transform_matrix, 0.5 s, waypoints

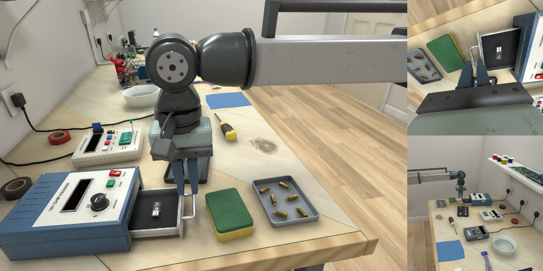R 740 647 75, 0 0 -100, 78 63 0, 13. Camera 498 894 365, 55 -68 -49, -80 -60 -7
matrix: -0.629 0.778 0.004 0.740 0.778 0.629 -0.001 0.647 -0.004 0.003 -1.000 0.075; gripper: 0.013

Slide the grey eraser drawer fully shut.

matrix: -0.629 0.778 0.003 0.737 0.778 0.629 -0.002 0.644 -0.003 0.001 -1.000 0.031
